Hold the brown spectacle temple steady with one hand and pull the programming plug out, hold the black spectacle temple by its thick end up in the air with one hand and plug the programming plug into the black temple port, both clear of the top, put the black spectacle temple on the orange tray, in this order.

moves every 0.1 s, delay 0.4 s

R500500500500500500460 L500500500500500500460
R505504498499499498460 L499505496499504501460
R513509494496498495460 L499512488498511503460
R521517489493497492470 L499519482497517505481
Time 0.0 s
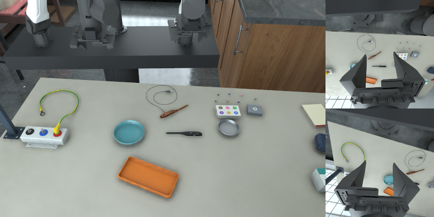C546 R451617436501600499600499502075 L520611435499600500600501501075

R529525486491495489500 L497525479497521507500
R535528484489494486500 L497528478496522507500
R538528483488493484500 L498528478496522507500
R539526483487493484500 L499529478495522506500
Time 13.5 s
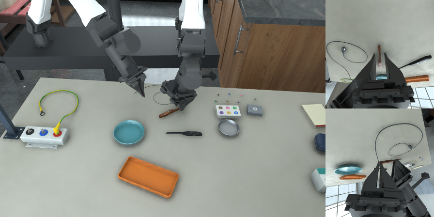C546 R485647416556575465576470558003 L515661408466592481553502415025

R473494499496479507500 L506458475498510492511
R473495499496478506500 L508464466498515489500
R473495499496478505500 L507475462499519487500
R475494499496478504500 L507492463501521487500
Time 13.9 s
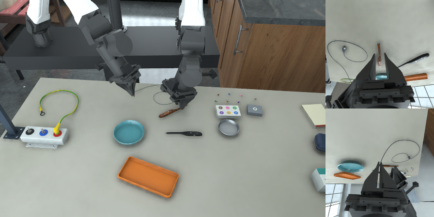C546 R476647416555580475562481576003 L516656407467593482551501414025

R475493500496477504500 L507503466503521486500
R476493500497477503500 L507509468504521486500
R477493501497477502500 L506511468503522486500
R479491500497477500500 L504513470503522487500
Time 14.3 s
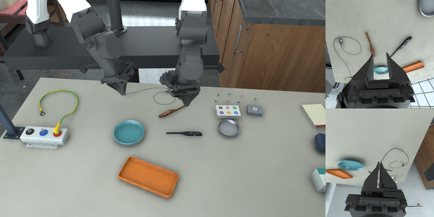C546 R468646415555583485541489590003 L518646395477596484534493406036

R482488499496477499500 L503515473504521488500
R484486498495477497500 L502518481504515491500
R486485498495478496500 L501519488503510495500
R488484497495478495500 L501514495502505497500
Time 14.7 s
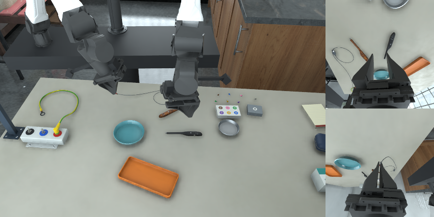C546 R460646416554584497516493599003 L521649384489599492509493401036

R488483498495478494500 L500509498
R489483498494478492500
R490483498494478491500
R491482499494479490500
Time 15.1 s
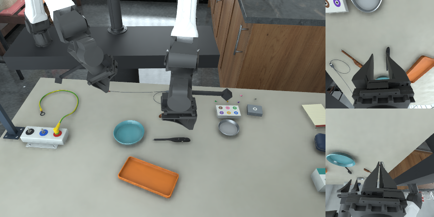C546 R454644416554583509489497599003 L522654379495600496495496400036

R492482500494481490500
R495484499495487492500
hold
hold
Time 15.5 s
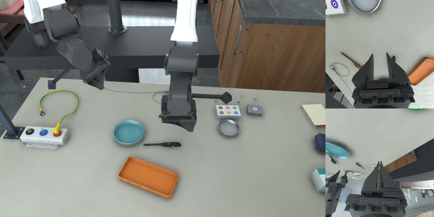C546 R451641416557580518466503594003 L522654379496600496495496400036

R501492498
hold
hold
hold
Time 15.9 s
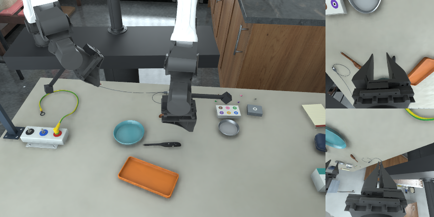C546 R449639417559577523454509588003 L522654379496600496495496400036

L490503492
L480503485501500499500
L469503479501498499500
L463504477501497499500
L462505480501497499500
L465508484502497499500
L474512491502497500500
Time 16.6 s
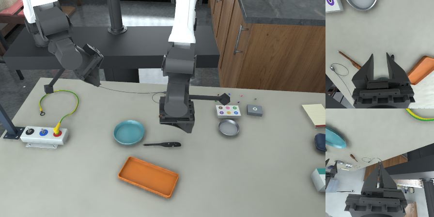C546 R449639417559577523454509588003 L518654376496600496495496400036

L484515496
L493513500
hold
hold
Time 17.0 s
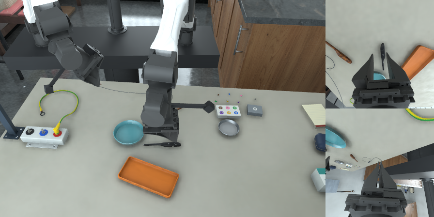C546 R449639417559577523454509588003 L506655369496600496499496400036

hold
hold
hold
hold
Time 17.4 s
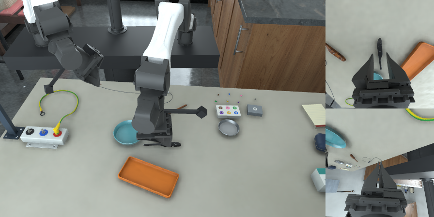C546 R449639417559577523454509588003 L504658368496600497500497400036

L497511501502500500500
L497518501503500500500
L498521501
L499519502
L498513501
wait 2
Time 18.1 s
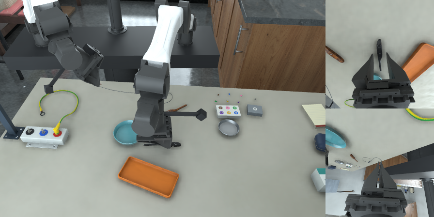C546 R449639417559577523454509588003 L504663368496600499500499400036

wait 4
L499509501500500501464
hold
hold
L498509508504500500500
L499504509
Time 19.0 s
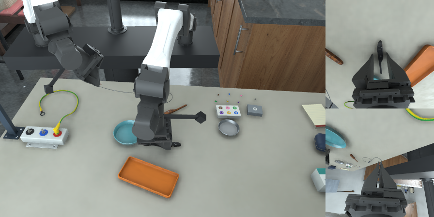C546 R449639417559577523454509588003 L504663366496600496500496400013

L501493511
L499479512502502500500
L494461513498505499500
L489448513493510498500
L482444513489515497500
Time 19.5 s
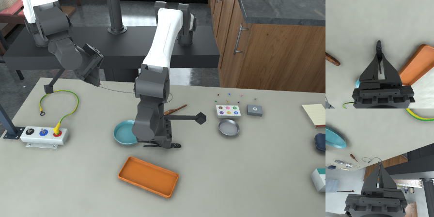C546 R449639417559577523454509588003 L504663367496600497500497400013

L478451516487518496500
L478463520486519495500
L480473524486519494500
L482479526486519494500
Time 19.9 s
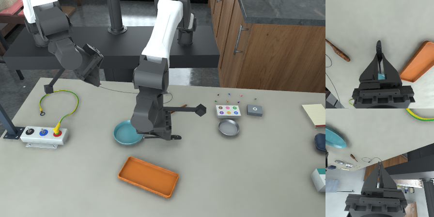C546 R449639417559577523454509588003 L502653372498600496493496400013

L483481526486520494500
L484483526486520494500
R505491496 L484485528485519494500
R512490492 L485488532485519494500
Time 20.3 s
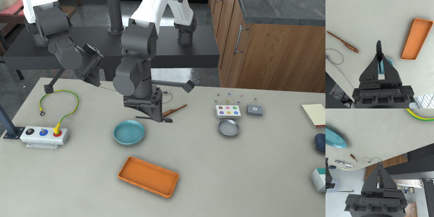C546 R449639417559577523454509588003 L494640380502598480468481407013

R522488488500500499500 L486492536485519494500
R532491487 L488495539485519493500
R538495489502499501500 L487500540485518493500
R539498491 L484504541485518494500
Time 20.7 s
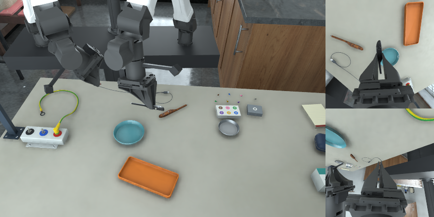C546 R450638416560577523454510588003 L488636389502593464447471420013

R536499491 L481508538487516495500
R532500493502500502500 L480510533490513495500
R527501496 L480510525492509496500
R522503498 L482508517494507498500
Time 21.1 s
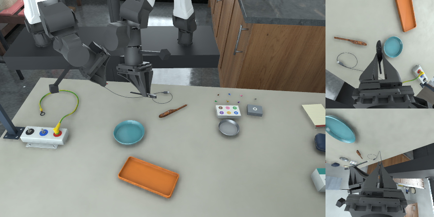C546 R460634412561576523454511588003 L484636401500587451431465437013

R516503500 L486506511496504499500
R510504501 L492506506
hold
hold
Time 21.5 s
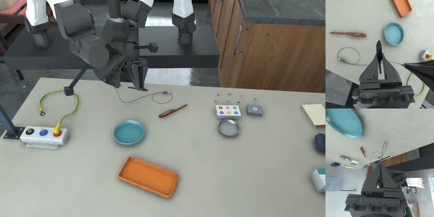C546 R471633409560576524453509588003 L476640413496582442421462452013

hold
hold
hold
hold
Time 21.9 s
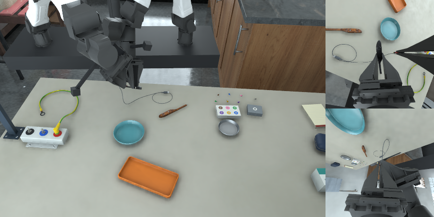C546 R473633409560576524453509588003 L474641414495581441420462454013

R501505501501501503500 L497501501499501500500
R501506502501502504500 L493499501497502502500
R502506504501503505500 L489498501497502503500
R502506504501503505500 L488497501497502504500
R501506503 L491498501497502502500
R501505502500502503500
hold
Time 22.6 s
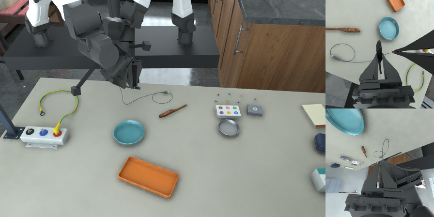C546 R473634410558578523454508589003 L472640414492580440420459456013

R501504501
hold
hold
hold
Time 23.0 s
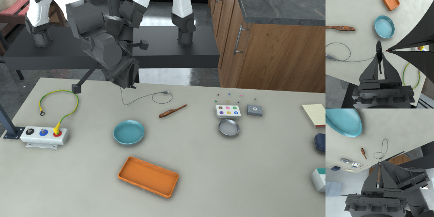C546 R474634410557579522456506590003 L469640414490578438421456458013

R500504500 L497499500498501500500
R500504500500500502500 L495497499498502501500
R500504500 L496497499498502500500
L497499500
L498499500
L498499500499501500500
hold
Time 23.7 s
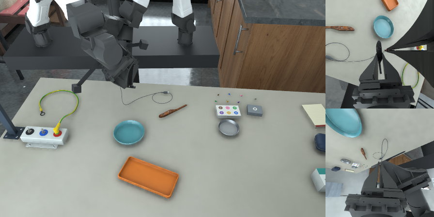C546 R473635410556580522456506590003 L468639413488577438421455459013

hold
hold
R501503499499498500500 L498499499498501501500
R501503499498497500500 L497498498
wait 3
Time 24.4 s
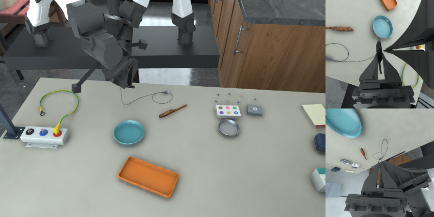C546 R473634410556580522456507589003 L468639413488577437421454460013

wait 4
R503504501 L495496498498501502500
R505504503500498500500 L491493497497502503500
R508505507501497499500 L487489495495502505500
R512506511502496498500 L481484492494503508500
R517507517504495497500 L472476488491504511500
R522508523505493495500 L464468485489506515500
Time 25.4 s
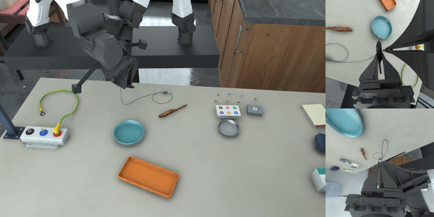C546 R474635410556580522455507589003 L468638413487576437421454460013

R526507527508490493500 L457459483487507518500
R528506530511488491500 L453453481485508520500
R528501530511491488500 L453452482
R528496530509495486500 L453452482
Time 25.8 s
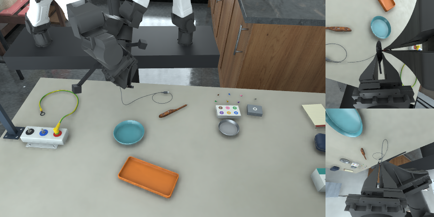C546 R474635411556580522454508589003 L467637412486575435421452462013

R529496531505498489500
R528498532501497494500
R528502531502492499500
R527508529504487501500 L453454482
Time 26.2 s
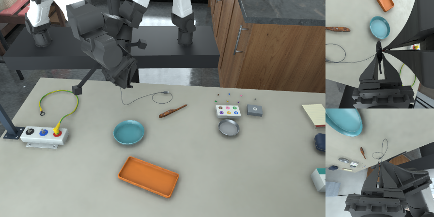C546 R475634411558578524454507589003 L467637412486575435421452462013

R520508521506489499500 L464466486489505515500
R513507512506494496500 L476480490493504510500
R505505503503498497500 L485489494496502506500
R497504495501501499500 L493497498498501502500
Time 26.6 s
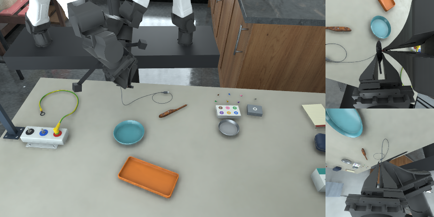C546 R475635411554582520455509589003 L467638412486575436421452462013

R496504493 L501504502501500499500
L507509504502499496500
R502504499501500498500 L505505503501499497500
R504503501502499498500 L500501502500500499500
R503504502502499498500 L498500501500501500500
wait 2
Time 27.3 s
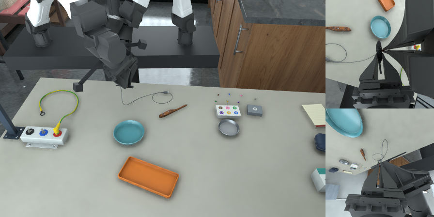C546 R474635410554582520454508589003 L468638413487576436421453460013

R502504501502499498510
R502504501502499498507
hold
R502504502
R501503501
R497496498501500499500
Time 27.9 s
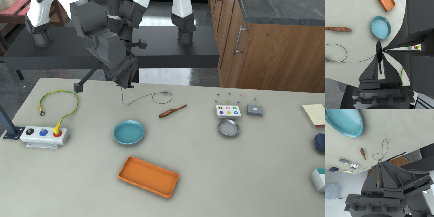C546 R474635410555581520454509589013 L468638413487576436421453461013

R493488497500500500504
R482478495499500500500
R470470494498501499517
R457464496497501499500
R448464503 L499500500500500500500
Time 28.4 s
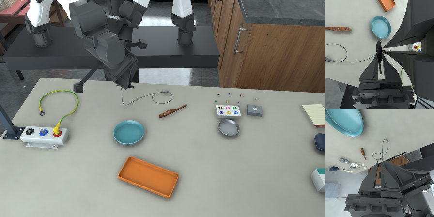C546 R473634410554581521454508589013 L468638413487576436421453460013

R444468511 L504498494503497502500
R444474517499500500500 L508496486507494505500
R445481521 L506493471510491507500
R447486524 L502491457510490507500
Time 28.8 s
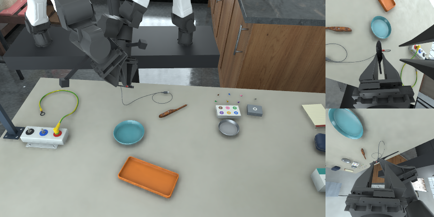C546 R458624409554582519455510589030 L468638413487576436421453460013

R449491527 L498492446510490506500
R453494530 L499496441511490505500
R459497530 L504501438511490505500
R465499529 L508504436510490505500
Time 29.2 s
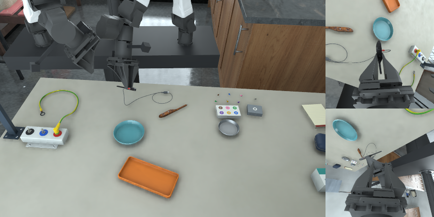C546 R442618414554582518455510589030 L470637405487581443427453450013

R472501525 L515506437510490505500
R477501521 L521507439510491505500
R485501514 L526511441509491505500
L529515444509492505500
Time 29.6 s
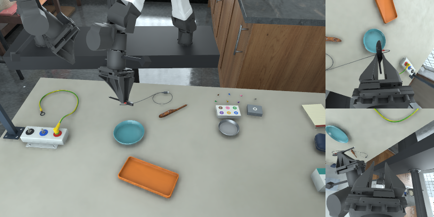C546 R427617423554582518455510589030 L470635384487586450436455438013

L532519448508492505500
R499499504 L534520452508493505500
L535522457507493505500
L533524462506494505500
